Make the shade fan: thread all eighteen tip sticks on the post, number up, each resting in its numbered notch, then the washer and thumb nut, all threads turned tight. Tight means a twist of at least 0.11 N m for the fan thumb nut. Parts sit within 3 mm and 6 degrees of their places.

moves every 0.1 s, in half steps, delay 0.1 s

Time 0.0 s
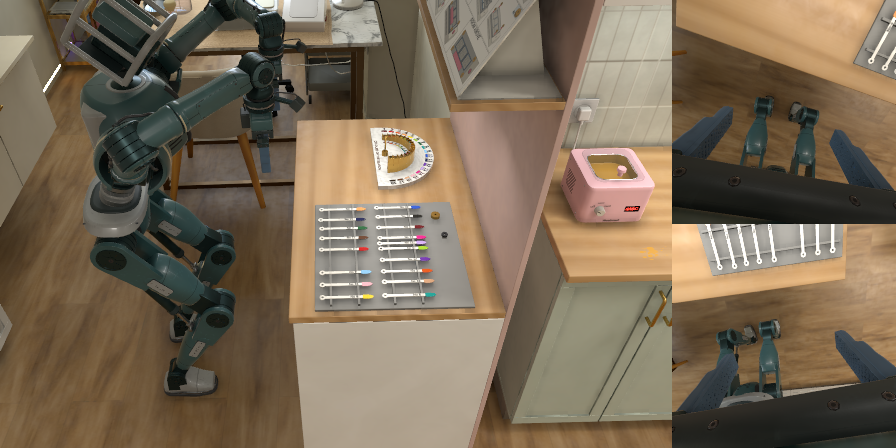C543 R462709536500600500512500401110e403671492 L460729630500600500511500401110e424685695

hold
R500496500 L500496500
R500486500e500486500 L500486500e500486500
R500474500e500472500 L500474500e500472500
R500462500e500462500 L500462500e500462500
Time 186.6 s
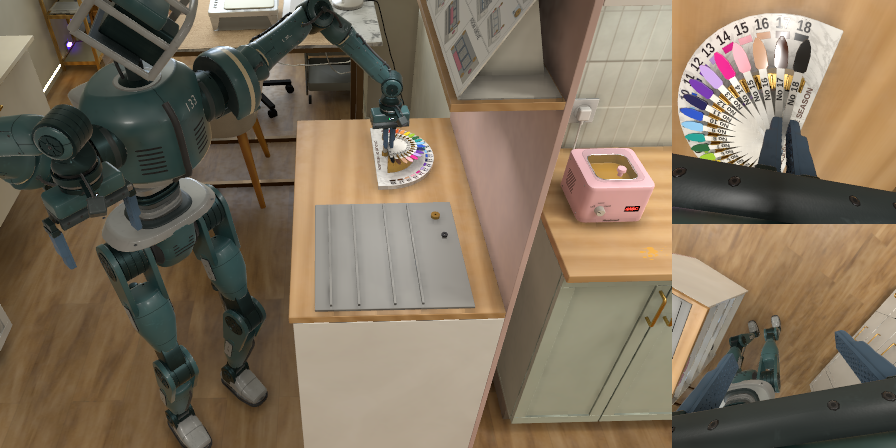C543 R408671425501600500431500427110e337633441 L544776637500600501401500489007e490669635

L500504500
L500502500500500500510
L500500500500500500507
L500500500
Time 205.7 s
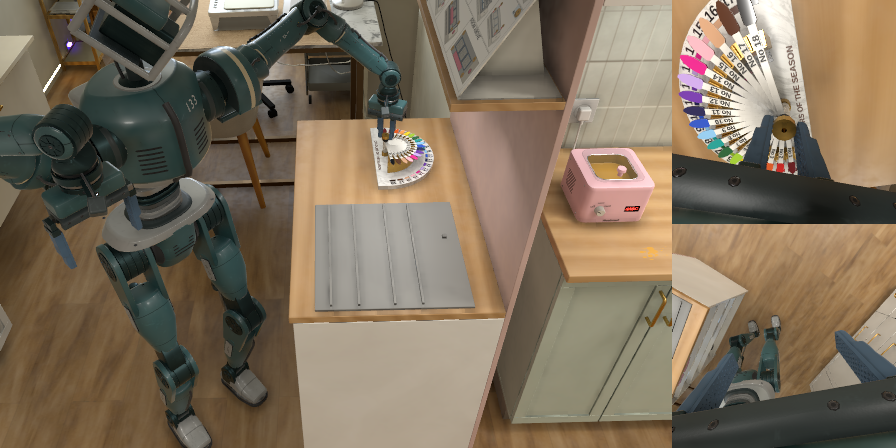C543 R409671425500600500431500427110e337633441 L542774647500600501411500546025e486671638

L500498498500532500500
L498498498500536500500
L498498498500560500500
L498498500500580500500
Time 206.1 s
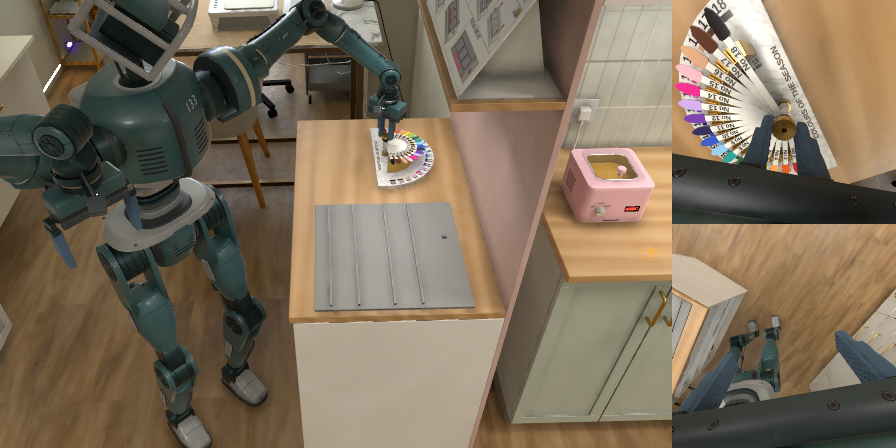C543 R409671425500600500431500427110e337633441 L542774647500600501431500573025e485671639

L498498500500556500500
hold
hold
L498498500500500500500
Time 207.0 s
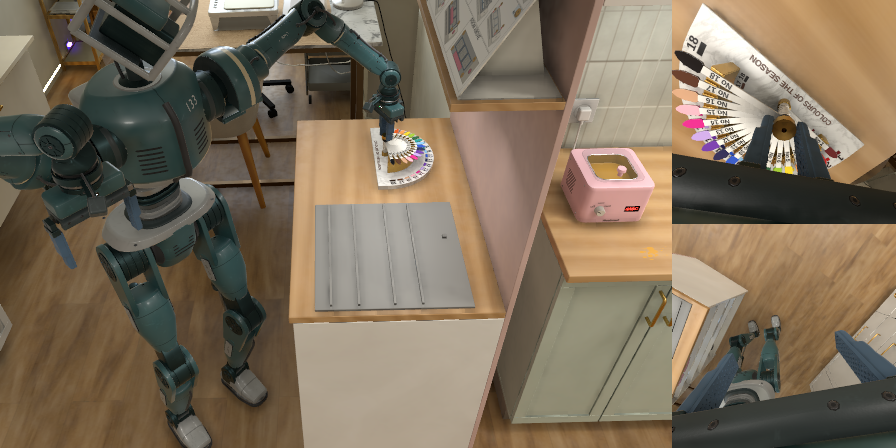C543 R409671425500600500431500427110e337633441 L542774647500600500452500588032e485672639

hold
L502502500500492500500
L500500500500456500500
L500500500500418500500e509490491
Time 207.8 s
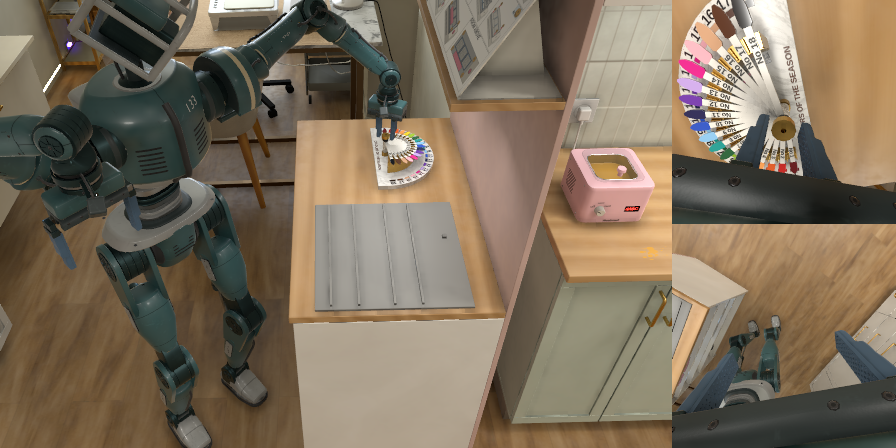C543 R408671425501600500431500427110e337633441 L542774647500600501403500525034e487669637

L500500500500396500500
L500500500500396500500
L500500500500396500500
L500500500500396500500
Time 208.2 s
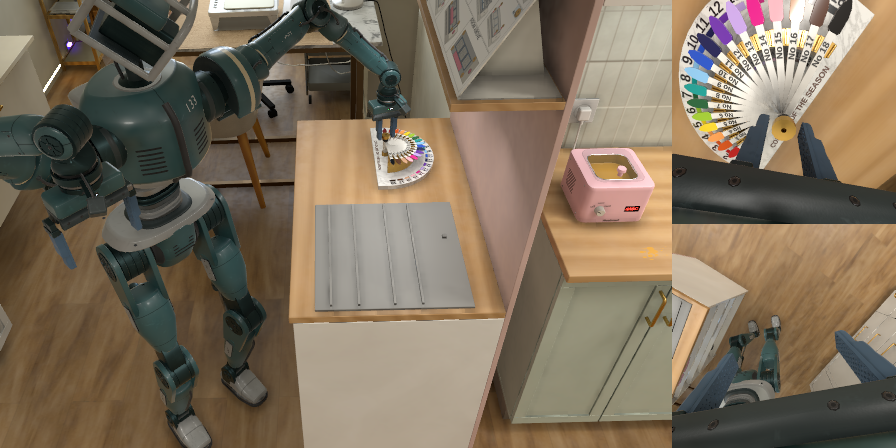C543 R408671425501600500431500427110e337633441 L542774647500600501414501449034e488668636

L500500500500396500500
L500500500498398500500
L500500500498398500500e511490487
L500500500500396500500
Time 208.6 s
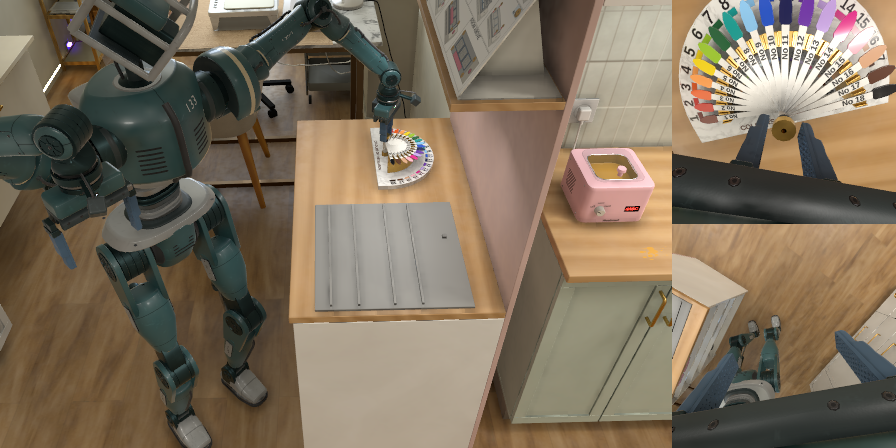C543 R408671425501600500431500427110e337633441 L542774647500600500475500403034e490667634

L500500500500396500500
L500500500500396500500
L500500502500396500500
L500500500500396500500
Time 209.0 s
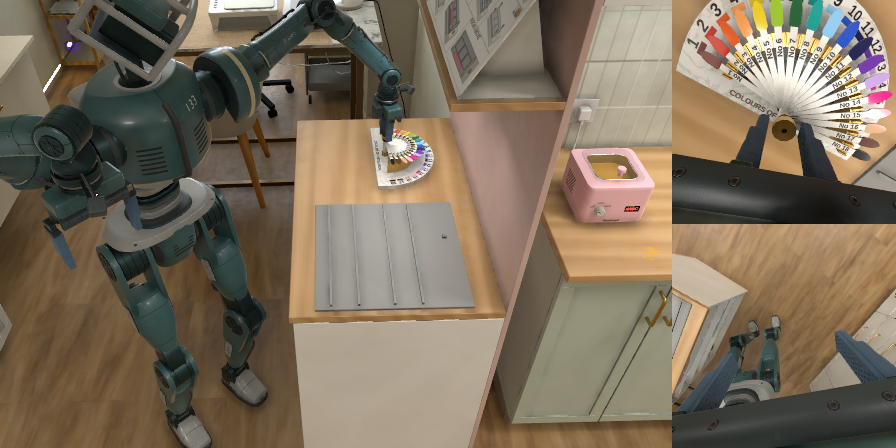C543 R408671425500600500431500427110e337633441 L542774647500600501551501414034e492665632

L500500500500398500500e502500498
L500500498498396500500
L498500500498396500500e498502504
L500500500500396500500
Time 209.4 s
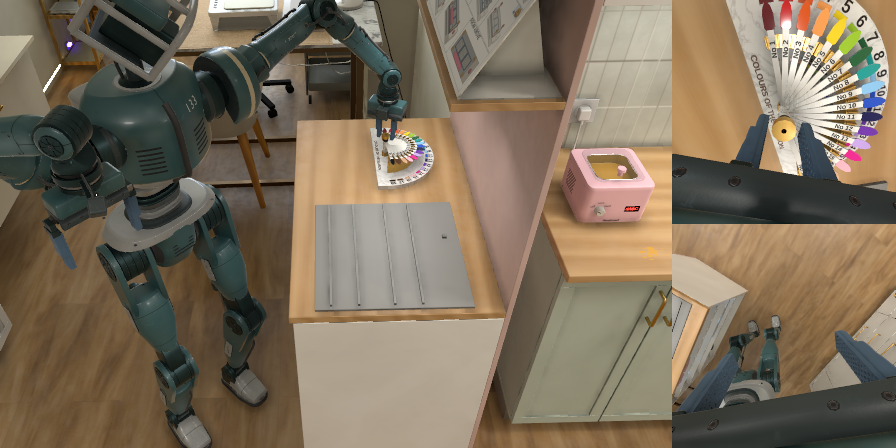C543 R408671425501600500431500427110e337633441 L542774647500600500597500475034e492665631

L500502498500396500500e498500502
L500500500500404500500
L500500500500440500500
hold
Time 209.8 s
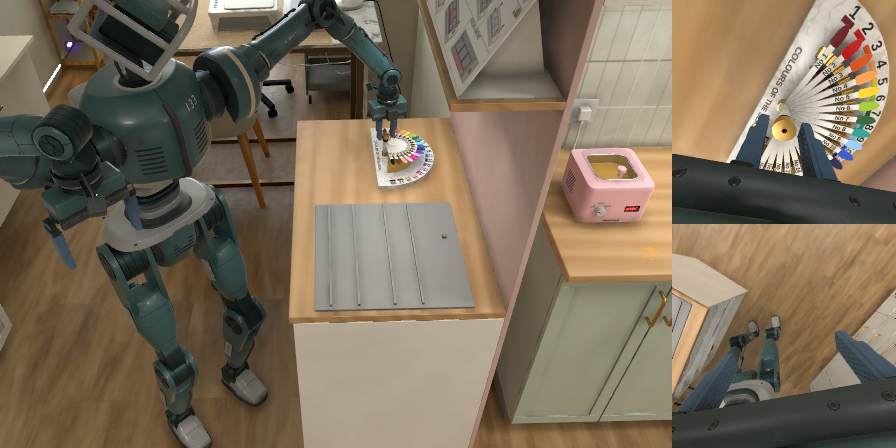C543 R408671425501600500431500427110e337633441 L542774647500600501589499545034e493665631

hold
L500500500500500500466
hold
hold
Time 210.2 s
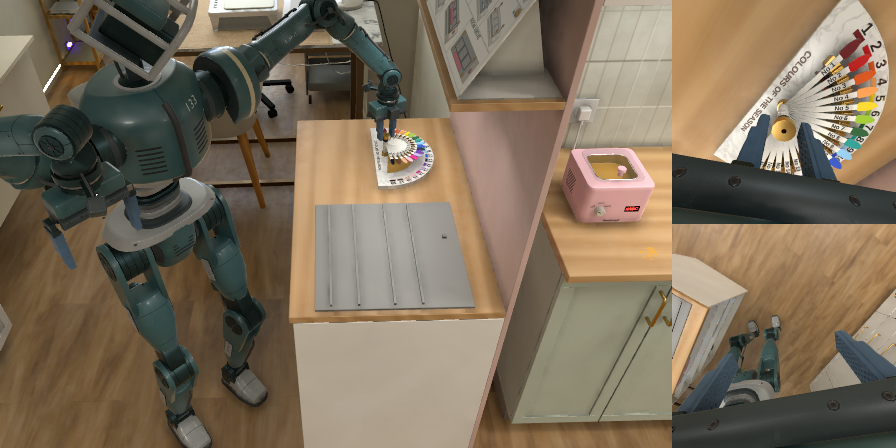C543 R408671425500600500431500427110e337633441 L542774647500600501587499549026e493665631

hold
hold
hold
L500500500500544500500
L500500500500588500500
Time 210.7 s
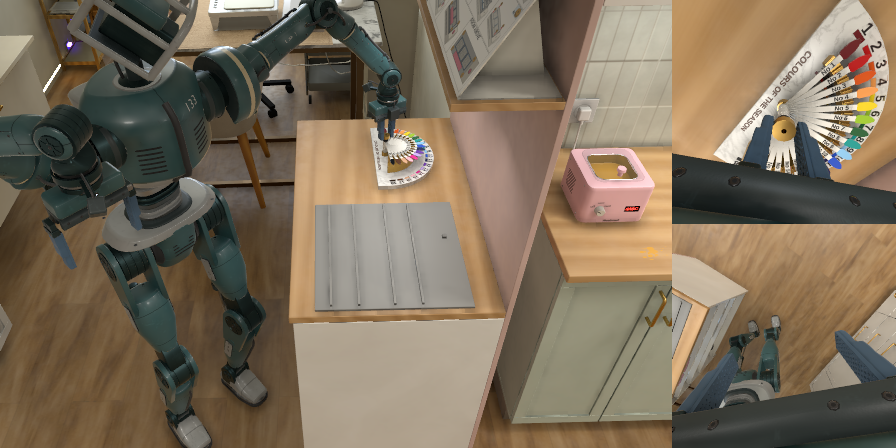C543 R408671425500600500431500427110e337633441 L542774647500600501593499537025e492665632

L500500500500602500500
L500500500500604500500
L500500500500604500500
L500500500500604500500
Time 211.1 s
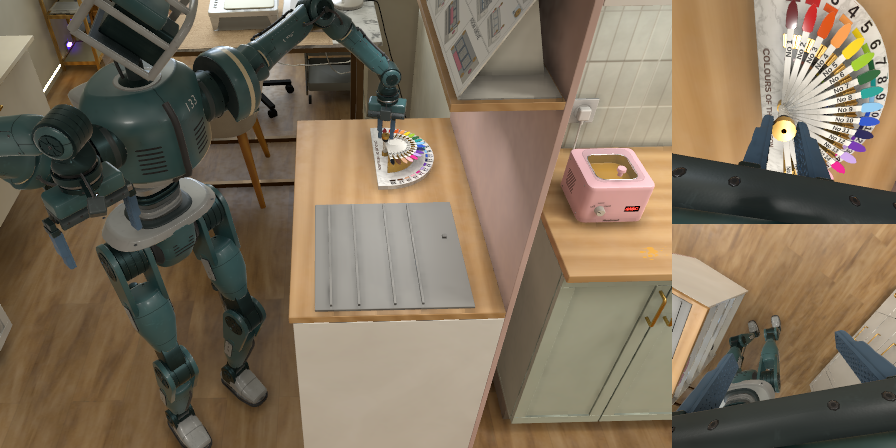C543 R408671425501600500431500427110e337633441 L542774647500600501592500461025e490667634

L500500500500604500500
L500500500500604500500
L500500500500604500500
L500500500502604500500
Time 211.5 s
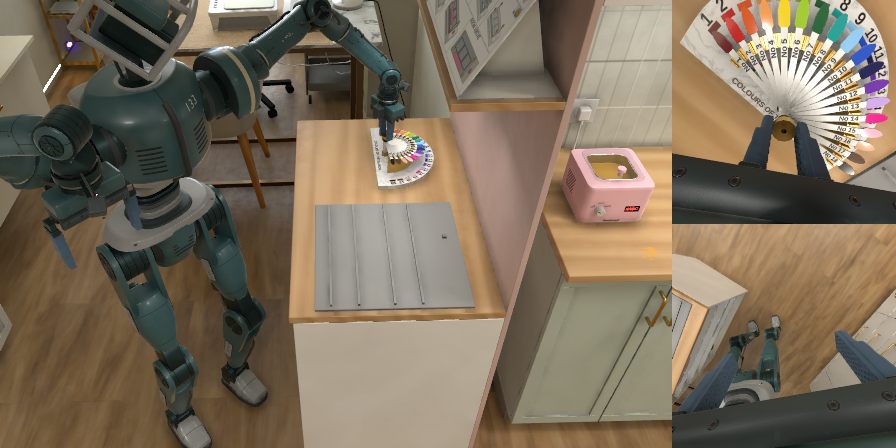C543 R408671425500600500431500427110e337633441 L542774647500600500537500407025e488669636

L500500500502602500500
L500500500500604500500
L500500500500604500500
L500500500500604500500
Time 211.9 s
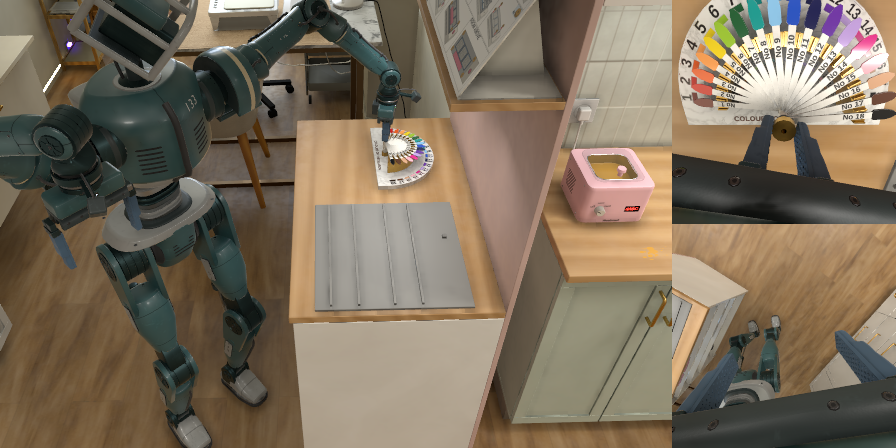C543 R408671425501600500431500427110e337633441 L542774647500600501461501408025e487670638

L500500500500604500500
L500500500500604500500
L500498500500604500500
L500498500500604498500
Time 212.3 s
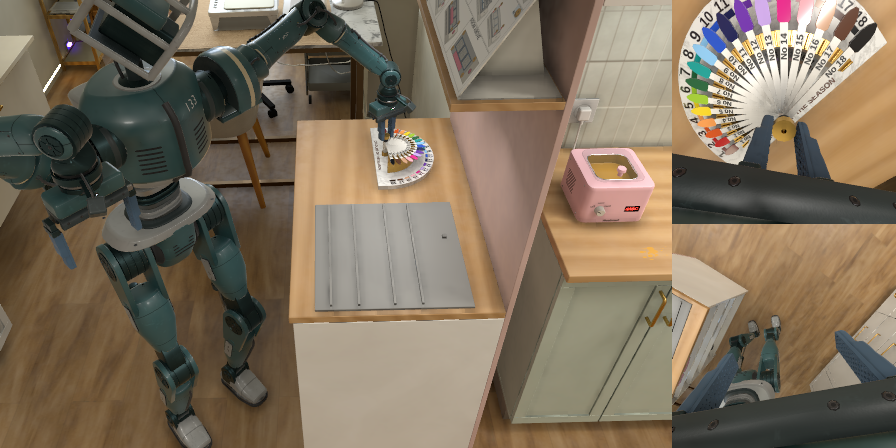C543 R408671425500600500431500427110e337633441 L542774647500600501407500463025e485671639

L500498500500604498500
L500498500500604500500
L500498500500602500500
L500498500500602498500
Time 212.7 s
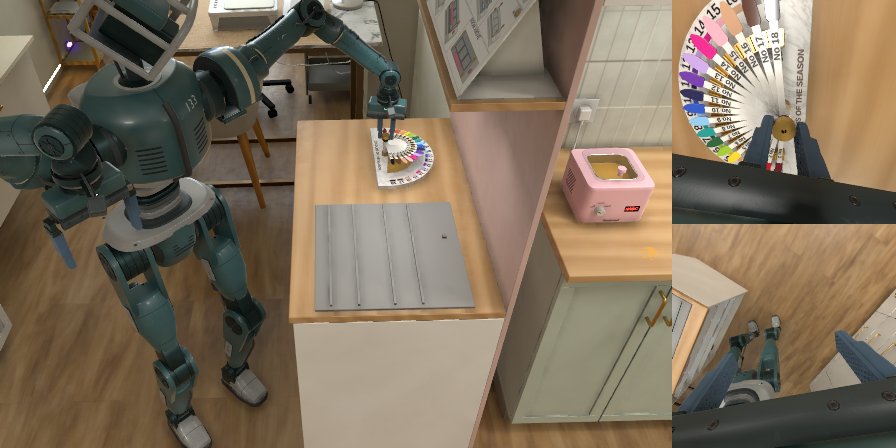C543 R408671425500600500431500427110e337633441 L542774647500600500408500539025e484673640

L500498500500604498500
L500498500500598500500
L500498500500560500500
L502498500500520500500
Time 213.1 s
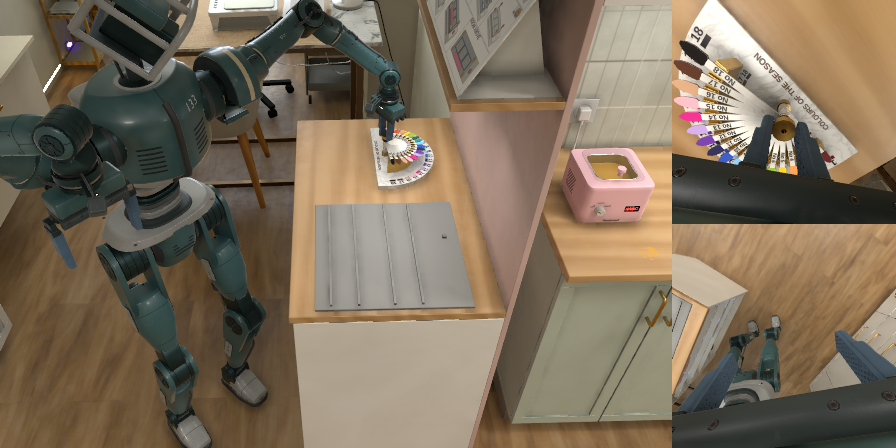C543 R408671425500600500431500427110e337633441 L542774647500600500450500587025e483674641

L502498500500504500500
hold
L500498500500500498510
L500498500500500498509
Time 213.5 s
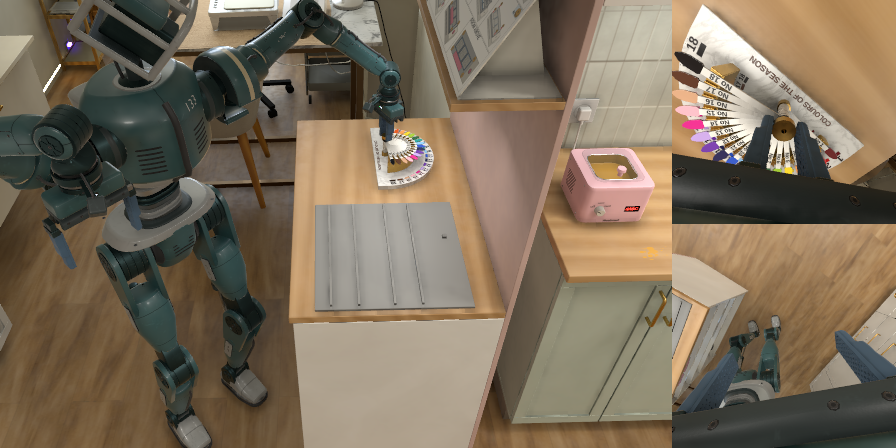C543 R408671425500600500431500427110e337633441 L542774647500600500452500588025e483674641

hold
L500500500
L500502500500492500500
L500502500500456500500
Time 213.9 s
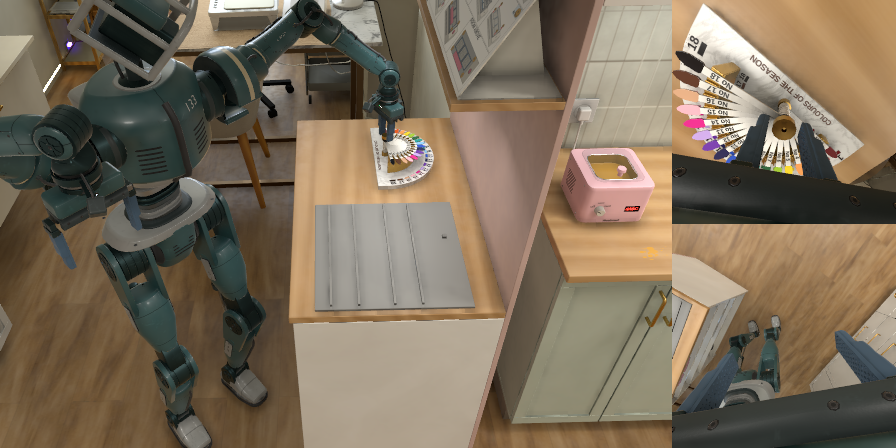C543 R408671425500600500431500427110e337633441 L542774647501600501450500586034e483674641

L500500500500418500500
L500500500500400500500
L498500500500396502500
L500500498498396500500
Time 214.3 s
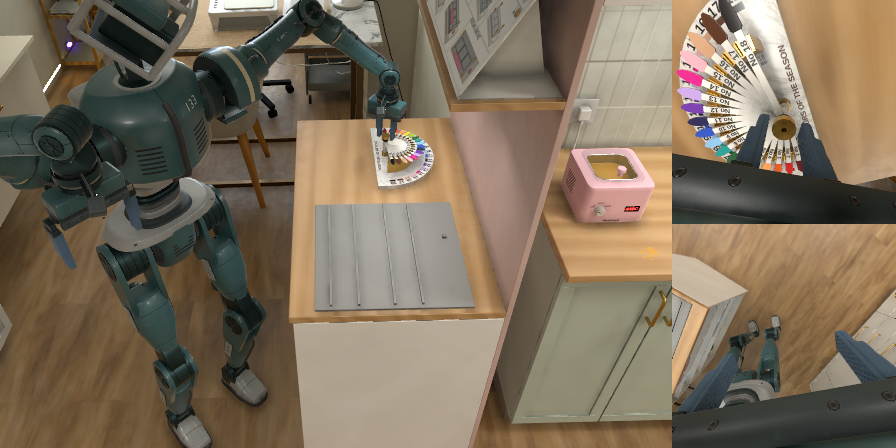C543 R408671425501600500431500427110e337633441 L542774647500600501406500534034e484672640

L500500500500396500500
L500500500500396500500
L500500500500396500500
L500500500500396500500
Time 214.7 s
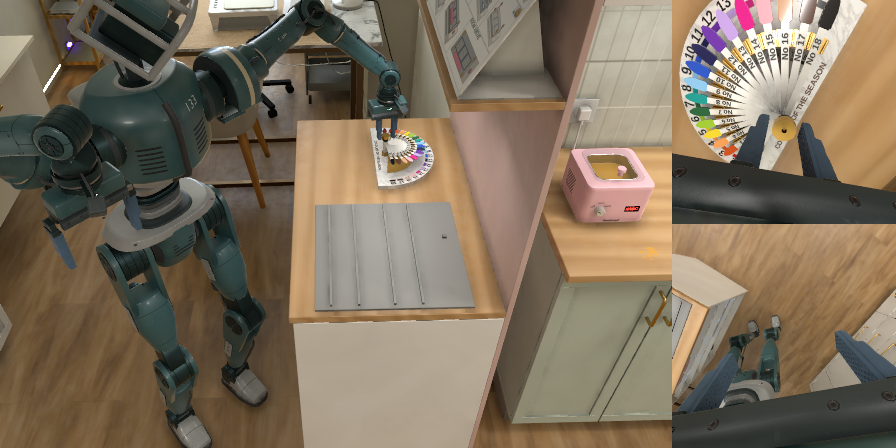C543 R408671425501600500431500427110e337633441 L542774647500600501409501458034e485671639

L500500500498396500500
L500500500498398500500
L500500500500396500500
L500500500500396500500
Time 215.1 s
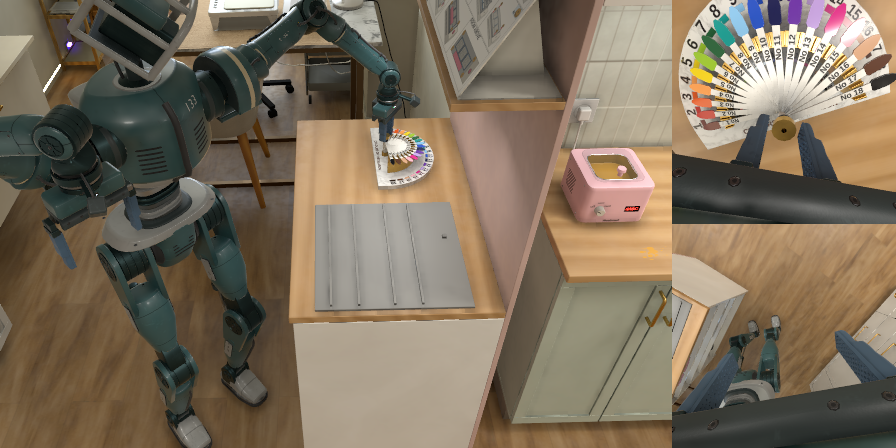C543 R408671425501600500431500427110e337633441 L542774647501600501466501406034e486670638

L500500500500396500500
L500500500500396500500
L500500500498398500500e509490489
L500500500498398500500
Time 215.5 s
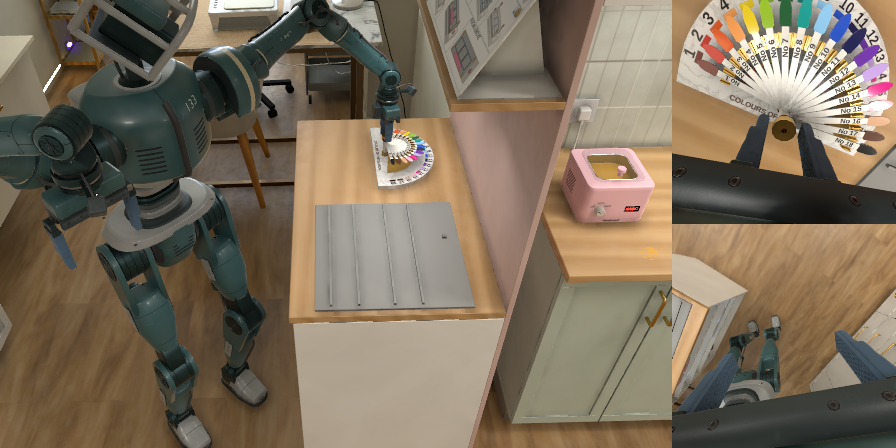C543 R408671425500600500431500427110e337633441 L542774647501600501542500409034e488668636

L500500500500396500500
L500500500500396500500
L500500500500398500500
L500500500500396500500
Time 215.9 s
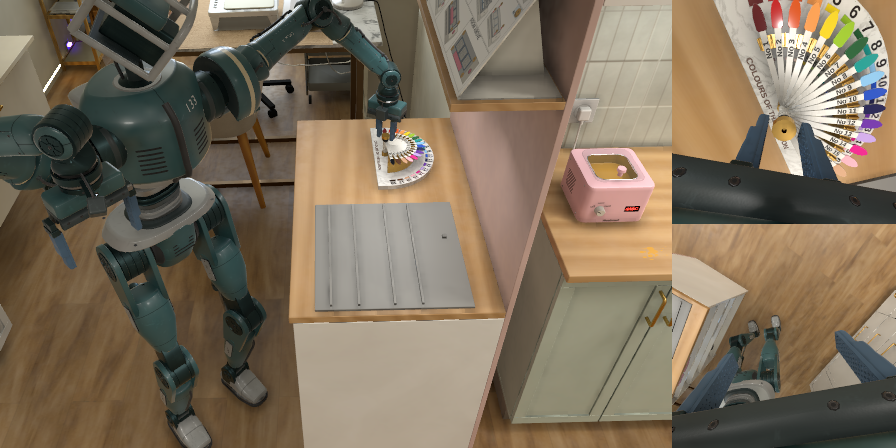C543 R408671425501600500431500427110e337633441 L542774647500600501594500466034e490667634

L500500500500396500500
L498500500498396500500
L500500500498404500500
L500500500500440500500
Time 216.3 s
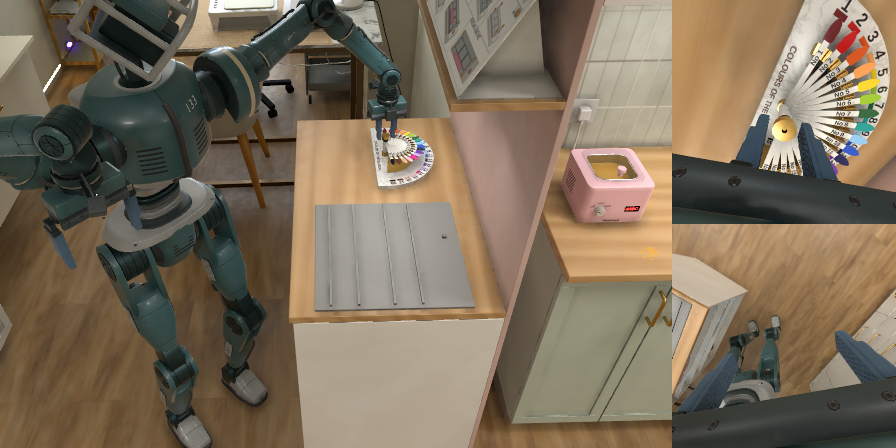C543 R408671425501600500431500427110e337633441 L542774647500600500591500541034e492666632

hold
L500500500500498500500
L500500500500500500466
hold
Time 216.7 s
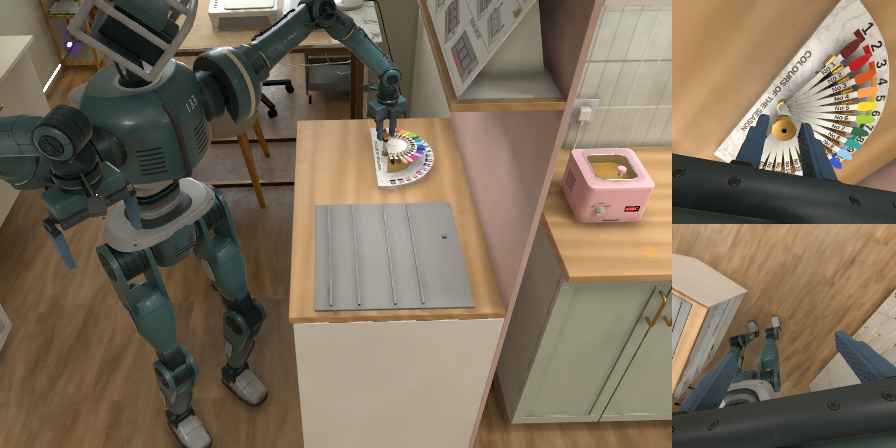C543 R408671425501600500431500427110e337633441 L542774647500600501587499549033e492666632

hold
hold
hold
hold
L500500500500544500500
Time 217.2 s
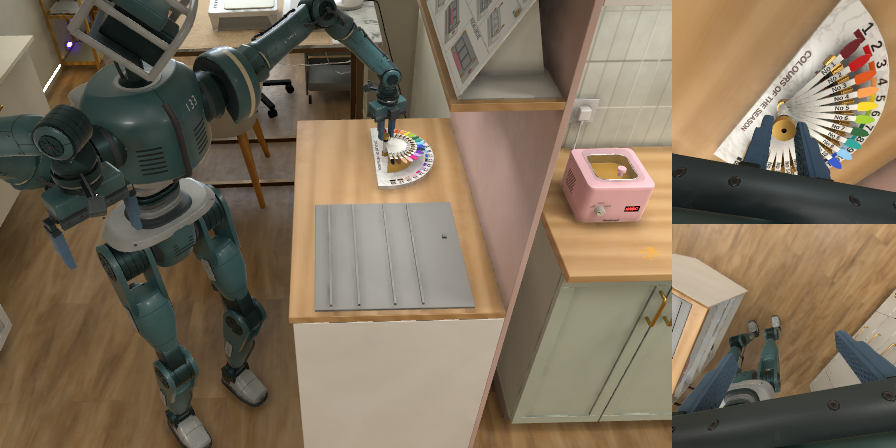C543 R408671425501600500431500427110e337633441 L542774647500600501587499549025e492666632

L500500500500588500500
L500500500500602500500
L500500500500602500500
L500500500500604500500
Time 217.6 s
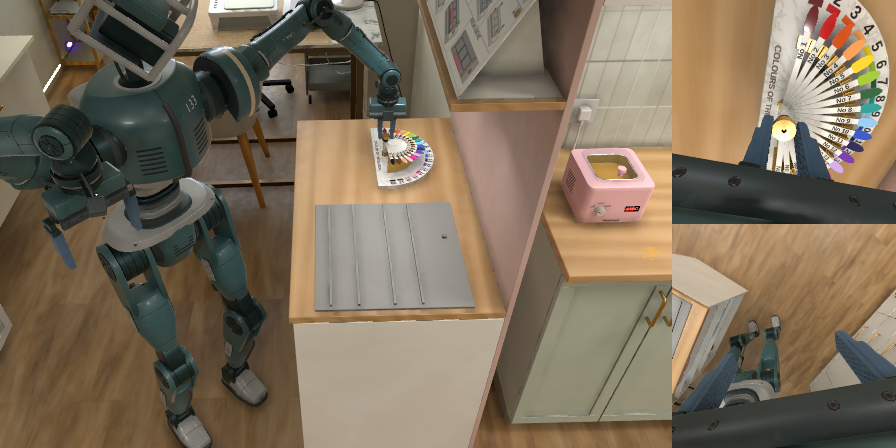C543 R408671425501600500431500427110e337633441 L542774647500600500598500479025e490667634

L500500500500604500500
L500500500500604500500
L500500500502602500500
L500500500502604498500
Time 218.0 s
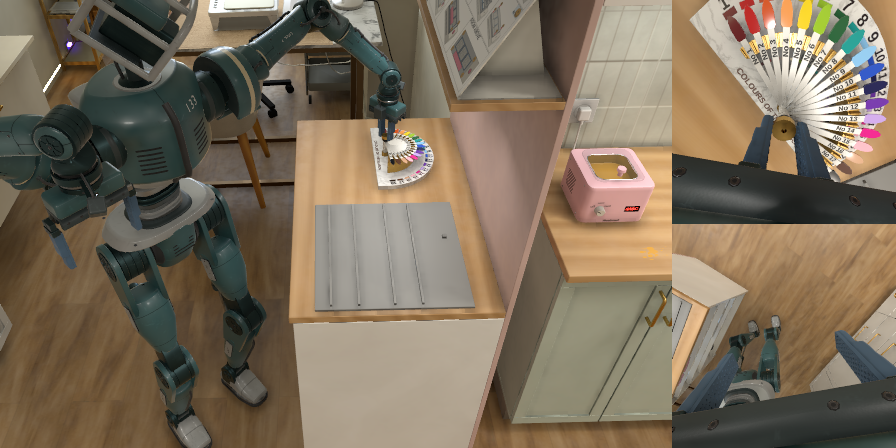C543 R408671425501600500431500427110e337633441 L542774647500600501555501416025e488669636

L500500500500604500500e498504504
L500500500500602500500
L500500500500602500500
L500500500500604500500
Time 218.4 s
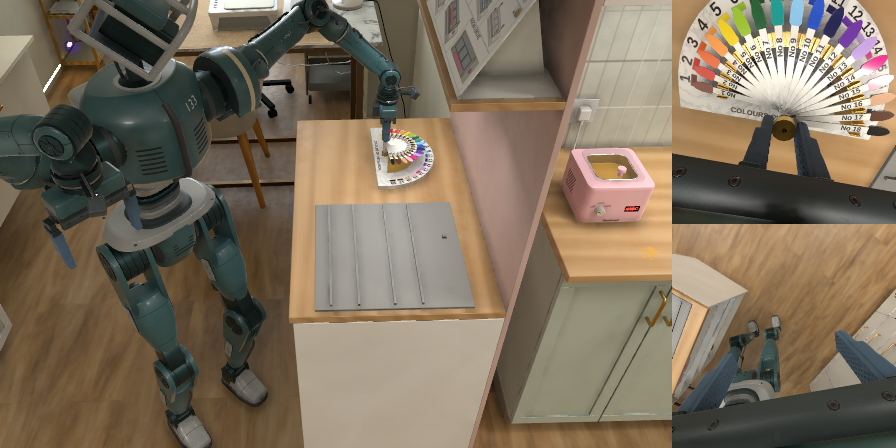C543 R408671425500600500431500427110e337633441 L542774647500600501480501402025e487670637

L500500500500604500500
L500500500502604500500
L500500500500604500500
L500500500500604500500
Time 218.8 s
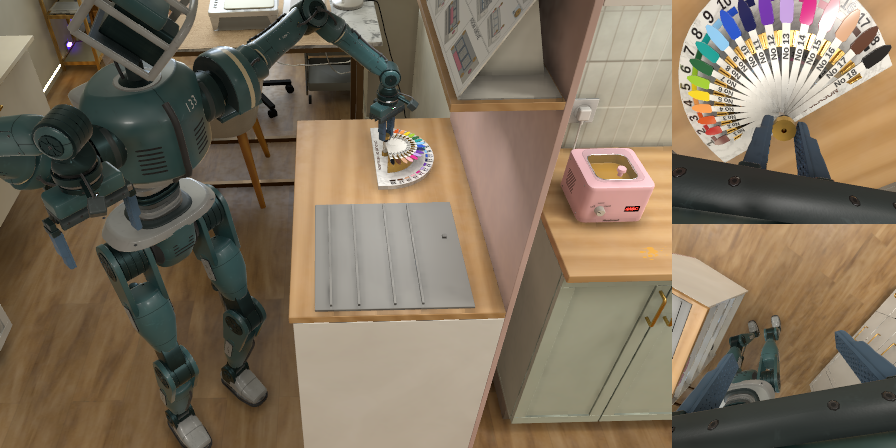C543 R408671425500600500431500427110e337633441 L542774647500600501416500445025e485671639

L500500500500604500500
L500500500500604500500
L500500500500604498500
L500500500500604500500
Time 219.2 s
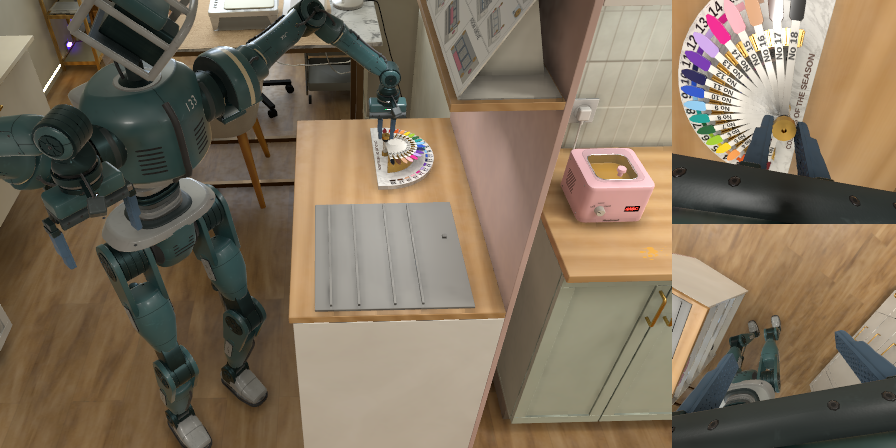C543 R408671425501600500431500427110e337633441 L542774647500600501402500520025e484672640

L500500500500604500500
L500500500500604498500
L500500500500596500500
L500498500500560500500
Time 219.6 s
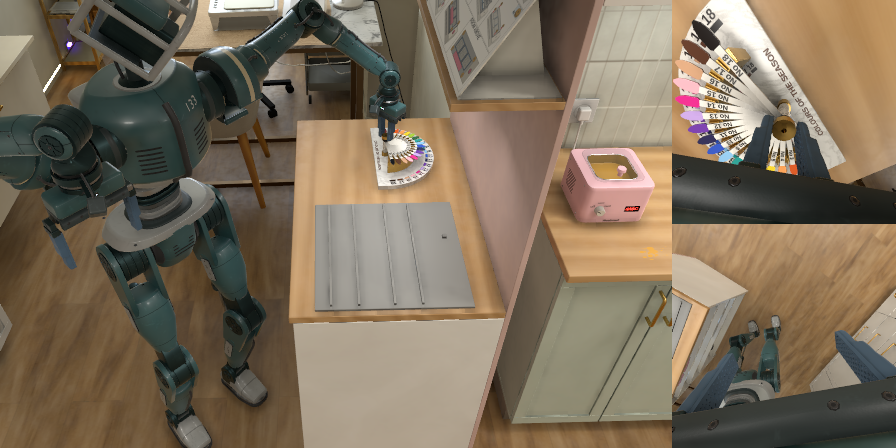C543 R408671425501600500431500427110e337633441 L542774647500600501444499583025e483674641

hold
L500498500500504500500
hold
hold
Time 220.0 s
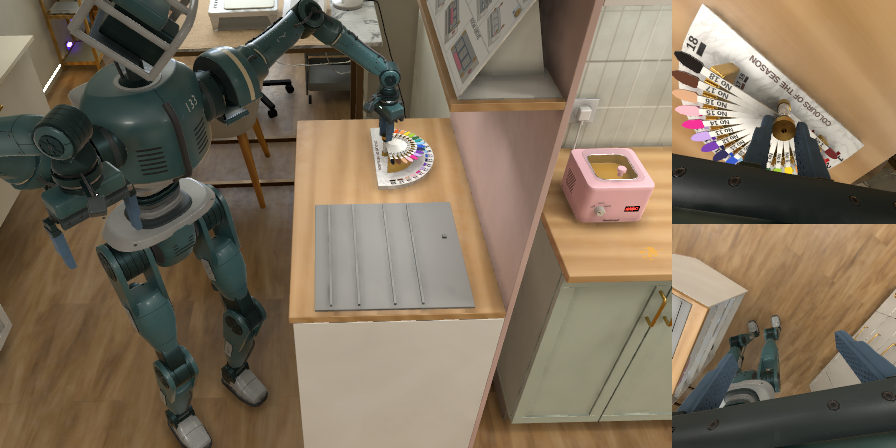C543 R409671425500600500431500427110e337633441 L542774647500600501452500588025e483674641

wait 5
L500496500500500500510
L500496500500500500509
hold
hold
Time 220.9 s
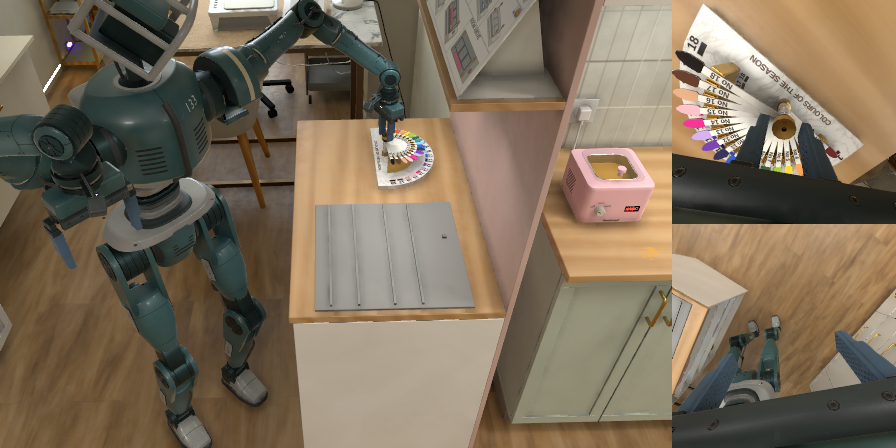C543 R408671425501600500431500427110e337633441 L542774647500600501452500588034e483674641

L500502500500476500500
L500502500500434500500
L500500500500406500500
L500500500500398500500
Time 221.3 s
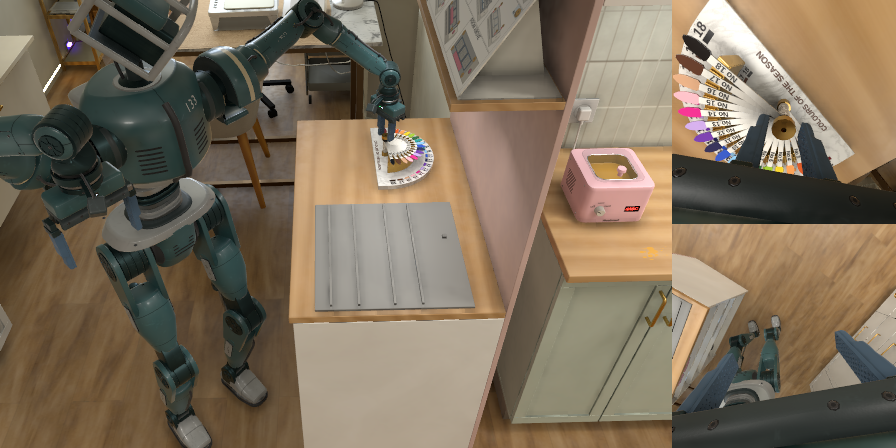C543 R408671425500600500431500427110e337633441 L542774647500600501426500567034e483673640

L500500500500396500500
L500500500500396500500
L500500500500398500500
L500500498500396500500
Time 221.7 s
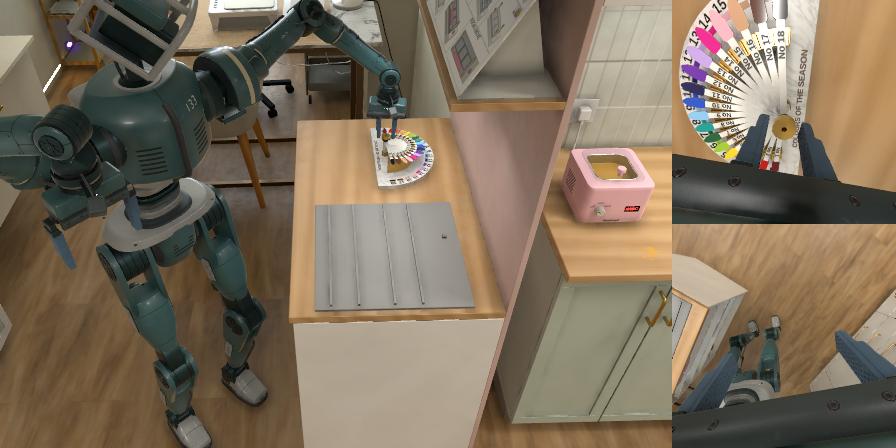C543 R408671425501600500431500427110e337633441 L542774647500600501400500496034e485672639

L500500500500396500500
L500500500500396500500
L500500500500398500500
L500502500500396500500
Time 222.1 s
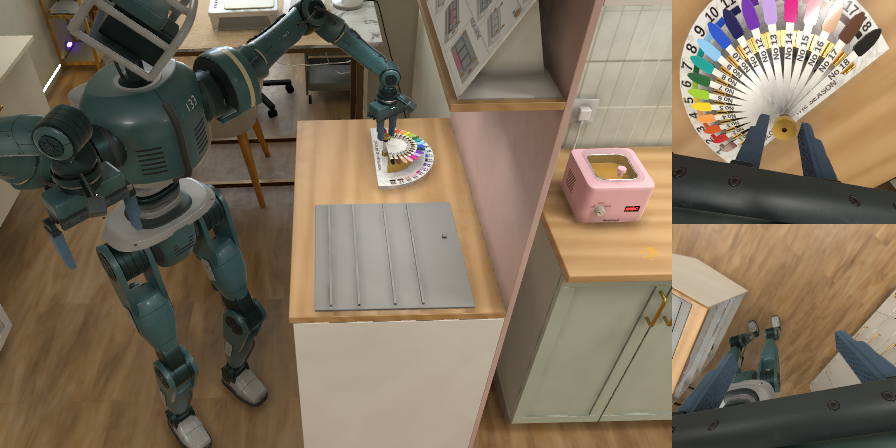C543 R408671425501600500431500427110e337633441 L542774647500600501432501426034e486670638

L500500500498396500500
L500500500500396500500
L500500500500396500500
L498500500500396500500e511490489
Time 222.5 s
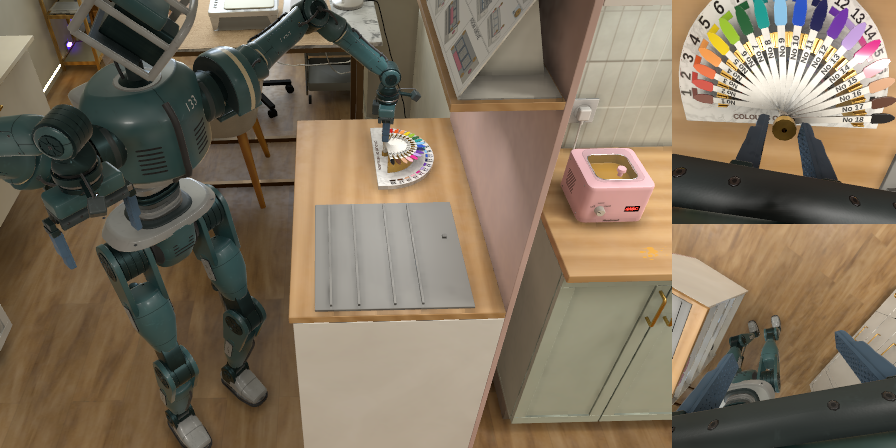C543 R408671425501600500431500427110e337633441 L542774647500600501505501400034e487669637

L500500500500396500500
L500500500500396500500
L500500500498396500500
L500500500500398500500
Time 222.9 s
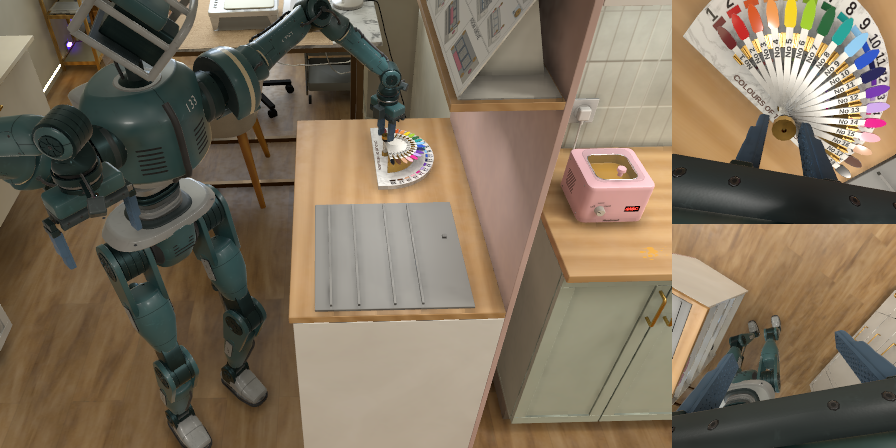C543 R408671425501600500431500427110e337633441 L542774647500600501574501433034e489668635

L500500500500398500500
L500500500500396500500
L500498500500396498500
L500500500500396500500
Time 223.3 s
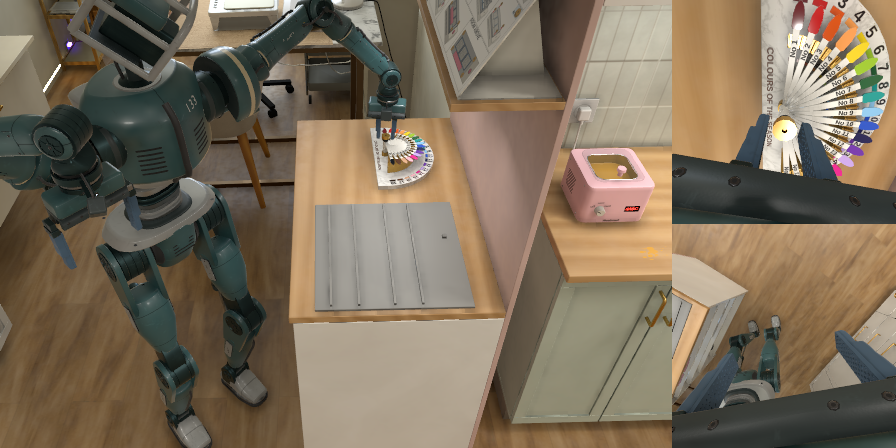C543 R408671425501600500431500427110e337633441 L542774647500600501600500504034e491666633

L500500500500420500500
L500502500500462500500
L500500500
hold
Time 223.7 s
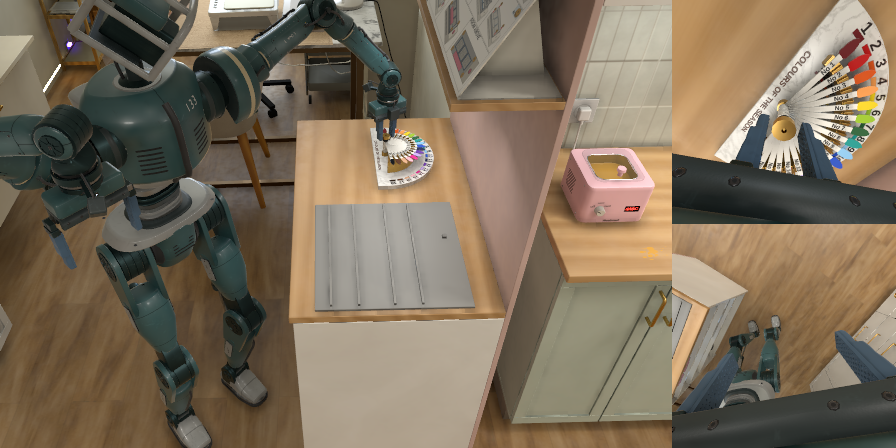C543 R408671425500600500431500427110e337633441 L542774647500600501587499549034e492666632

L500500500500502500466
L500500500
hold
hold
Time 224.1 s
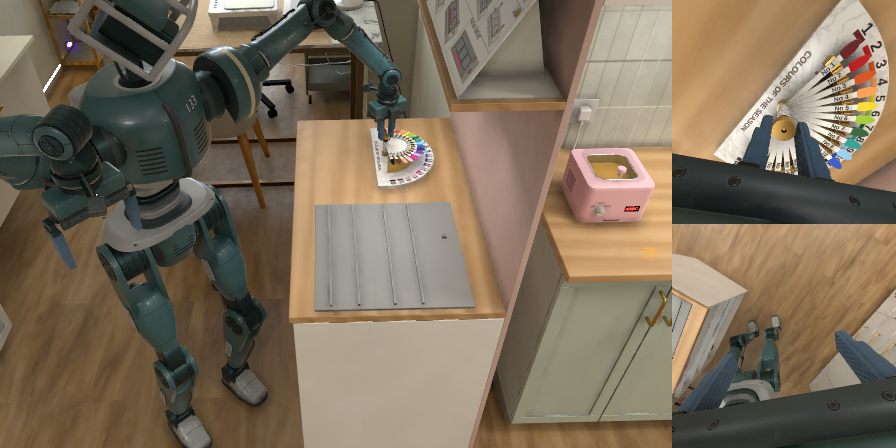C543 R408671425500600500431500427110e337633441 L542774647500600501587499549025e492666632

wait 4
L498502500
hold
hold
L498502500500544500500
L498502500500586500500
L498502500500602500500
